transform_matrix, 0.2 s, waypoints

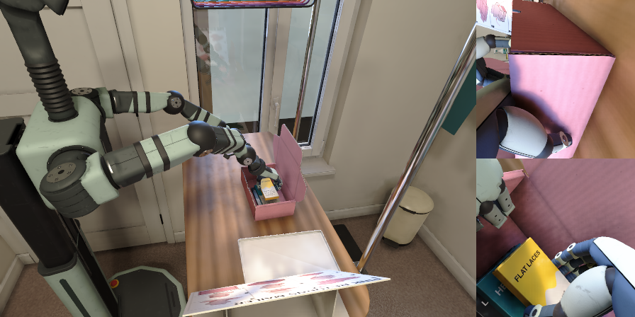R 645 -48 919, -1 -1 -100, 99 -11 -1, 49, tips 13 9 104, 18 71 105, 3 71 105, -10 71 102. L 672 65 884, 56 -14 -82, 7 99 -13, 4, tips 7 -30 104, 19 -45 104, 3 -48 104, -10 -50 102. Base. Camera 246 -749 1661, 29 74 -60, 93 -36 1
right matrix: 0.113 0.994 -0.014 0.645 0.994 -0.113 -0.007 -0.048 -0.009 -0.013 -1.000 0.919; gripper: 0.049; thumb: 0.013 0.009 0.104; index: 0.018 0.071 0.105; middle: 0.003 0.071 0.105; ring: -0.010 0.071 0.102
left matrix: -0.827 0.068 0.558 0.672 -0.016 0.989 -0.144 0.065 -0.562 -0.128 -0.817 0.884; gripper: 0.004; thumb: 0.007 -0.030 0.104; index: 0.019 -0.045 0.104; middle: 0.003 -0.048 0.104; ring: -0.010 -0.050 0.102
base: 0.000 0.000 0.000

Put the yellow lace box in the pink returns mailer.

right matrix: 0.128 0.992 -0.009 0.644 0.992 -0.128 -0.005 -0.049 -0.006 -0.008 -1.000 0.903; gripper: 0.035; thumb: 0.013 0.015 0.104; index: 0.018 0.067 0.105; middle: 0.003 0.069 0.105; ring: -0.010 0.070 0.102
left matrix: -0.826 0.068 0.560 0.673 -0.016 0.990 -0.143 0.065 -0.563 -0.127 -0.816 0.884; gripper: 0.001; thumb: 0.012 -0.049 0.097; index: 0.017 -0.037 0.101; middle: 0.004 -0.041 0.101; ring: -0.010 -0.047 0.101
base: 0.001 0.000 0.001
